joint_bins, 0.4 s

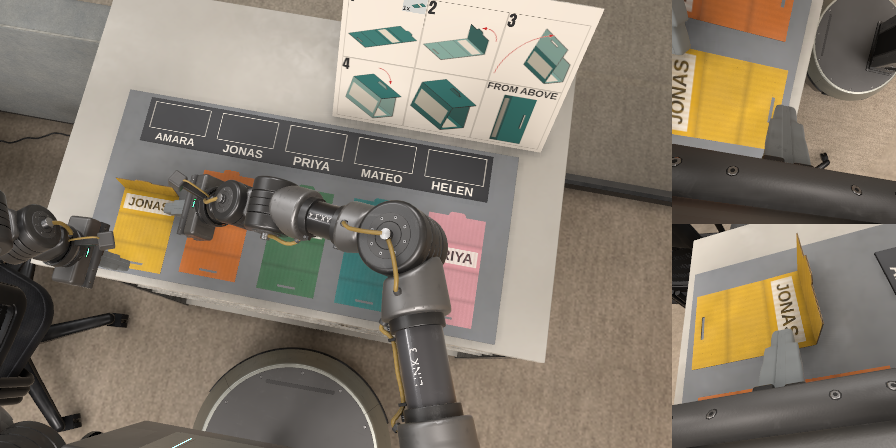R joints 86 -11 -119 75 -11 3 -88, 489 262 815, 1 77 -64, 100 -2 0, 0. L joints 107 68 -121 132 -57 5 -120, 367 320 844, -1 -34 -94, -100 2 0, 0. Torso joints 660. Base. Camera 269 -106 1879, 22 5 -97, 17 -99 -1

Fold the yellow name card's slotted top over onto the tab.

125 126 127 122 129 130 127 1 120 130 126 130 133 118 126 0 128 128 128 128
